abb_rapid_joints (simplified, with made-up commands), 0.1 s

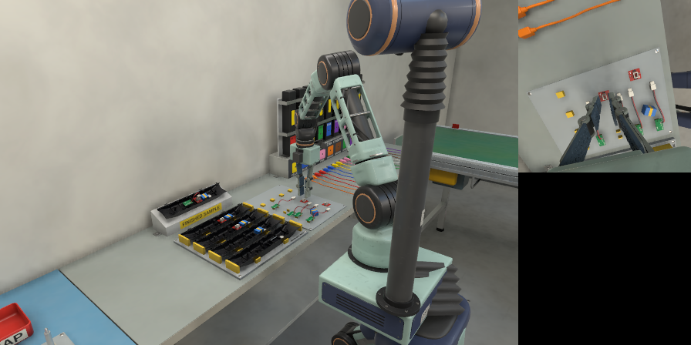R joints 23 31 -12 100 8 50 54, 452 -271 847, 0 0 -100, -100 6 0, 20. Torso joints 255. Base. Camera -306 800 1448, 63 -68 -37, -74 -67 -3
MoveAbsJ [23.4,30.6,-12.1,99.6,7.9,50.5,54.4], v10, fine, tool0;
g_MoveTo 19.5;
Set_torso [255.4];
Set_base [0.0,0.0,0.0];

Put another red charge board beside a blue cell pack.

MoveAbsJ [23.4,31.1,-12.2,99.8,8.1,49.9,54.7], v20, fine, tool0;
Set_base [0.1,-0.1,0.0];
